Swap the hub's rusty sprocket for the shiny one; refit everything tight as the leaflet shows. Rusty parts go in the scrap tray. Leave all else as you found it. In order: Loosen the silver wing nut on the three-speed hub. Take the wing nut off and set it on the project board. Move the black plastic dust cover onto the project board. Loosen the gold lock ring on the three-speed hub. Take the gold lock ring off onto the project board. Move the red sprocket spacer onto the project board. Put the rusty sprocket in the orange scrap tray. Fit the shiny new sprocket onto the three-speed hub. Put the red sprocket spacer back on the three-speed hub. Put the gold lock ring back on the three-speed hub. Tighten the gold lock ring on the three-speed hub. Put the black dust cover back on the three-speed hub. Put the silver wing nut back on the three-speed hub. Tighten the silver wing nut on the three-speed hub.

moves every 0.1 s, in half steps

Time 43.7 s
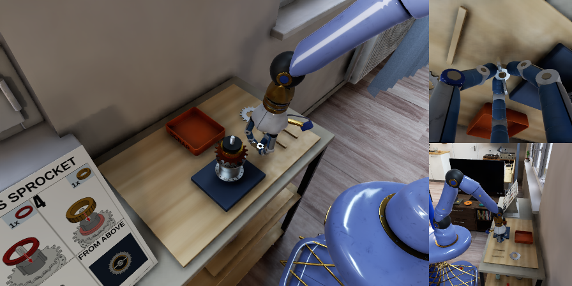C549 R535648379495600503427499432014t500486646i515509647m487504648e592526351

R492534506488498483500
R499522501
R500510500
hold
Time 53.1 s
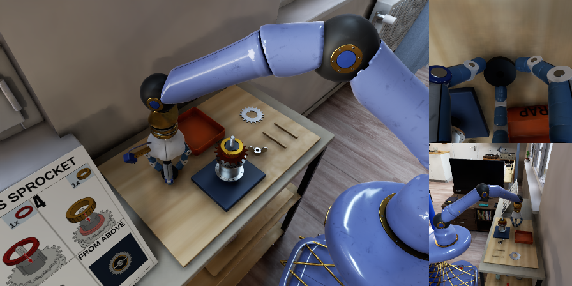C549 R475649359499600500488500599042t500470647i526515647m477514646e549555347

R503452500500514508500t500495500i504502500m495503500
R506436500503522517500t500490500i509505500m489506500
R513418498505530527500i508505500
R518408498504536534500
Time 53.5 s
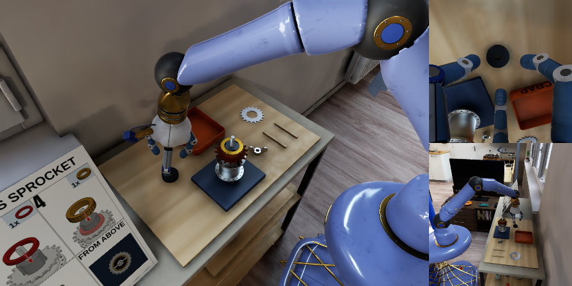C549 R477634359484599504507497600061t500461647i533519647m468519646e558543343

R527404501501540534500
R534406499497544530500
R542410499492546520500
R549414497488544510500
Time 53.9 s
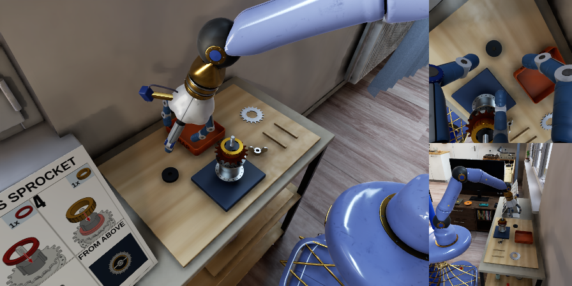C549 R484614359466594510539504592063t500461647i534520647m466520646e577527335

R561424497484544502500
R571436495483544495500
R581452496481544482500
R585472497481542471500
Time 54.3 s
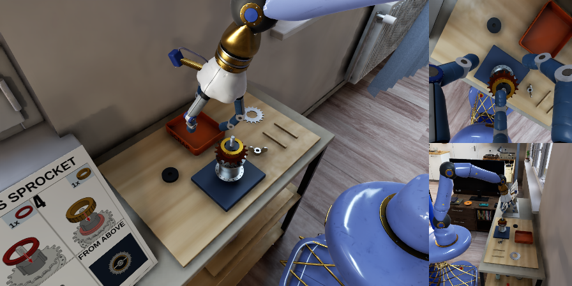C549 R501602358475597508568512572063t500461647i534520647m466520646e590521329

R579500498482540467500
R568524498483538468500
R542536499488532472500
R517534499491526478500
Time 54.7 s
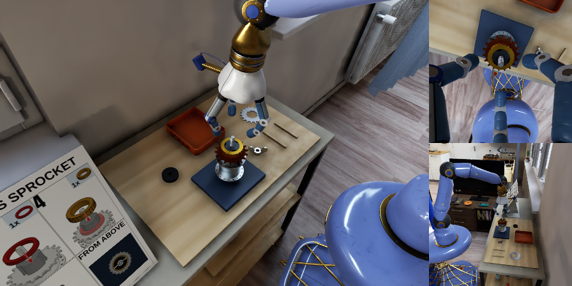C549 R513606357496600501586503551063t500461647i534520647m466520646e590521329

R504522501495514487500
R501508501498504496500
hold
hold
